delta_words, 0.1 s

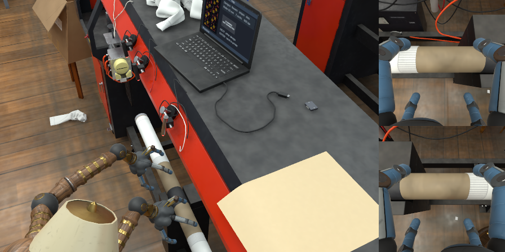R -40 1646 1047, 60 77 23, -24 45 -86, 169, tips 0 -94 179, 94 0 179, 0 94 179, -94 0 179. L -163 1646 1353, 60 77 23, 76 -46 -46, 169, tips 0 95 179, 94 0 179, 0 -94 179, -94 0 179. Camera 2295, 0 70 72, 100 -1 0

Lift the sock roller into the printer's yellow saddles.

R right 12 down 16 away 5 tipaway 0 open 1t500500500i501500500m500501500r499500500 L right 12 down 17 away 5 tipaway 1 ccw 1 open 1t500500500i501500500m500499500r499500500
